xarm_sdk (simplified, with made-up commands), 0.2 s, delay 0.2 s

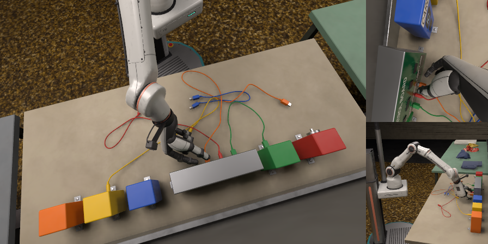R 761 -296 884, 73 51 -45, -18 -50 -85, 19, tips 30 49 180, 30 116 180, 9 62 106, -14 57 94, -30 56 84. Base. Camera 815 -381 1510, -29 16 -94, 60 80 -4
arm.set_servo_cartesian([761.0, -295.6, 883.7, -118.1, -15.9, -47.1])
arm.set_gripper_position(119)
arm.move_thumb(30.2, 48.6, 180.2)
arm.move_index(29.9, 116.0, 179.8)
arm.move_middle(9.1, 62.2, 105.7)
arm.move_ring(-13.8, 56.6, 94.2)
arm.move_little(-30.1, 55.5, 84.3)
base.move(0.0, 0.0, 0.0)

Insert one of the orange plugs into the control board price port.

arm.set_servo_cartesian([761.4, -291.9, 899.9, -126.0, -19.4, -45.1])
arm.set_gripper_position(400)
arm.move_thumb(21.5, 2.4, 176.9)
arm.move_index(21.9, 112.1, 175.7)
arm.move_middle(9.2, 62.2, 105.5)
arm.move_ring(-13.9, 56.6, 94.1)
arm.move_little(-29.8, 55.5, 84.4)
base.move(-0.1, -0.1, 0.0)
